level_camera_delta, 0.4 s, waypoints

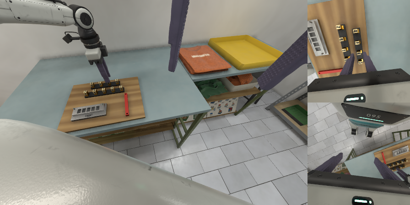R 100 97 138, 0 100 0, -95 0 31, 128. L -252 361 446, 0 100 0, -21 0 98, 35. Base. Camera 430, 0 79 61, 100 0 0

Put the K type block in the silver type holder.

R501501500500500500500 L500513500501500500500 B500500500
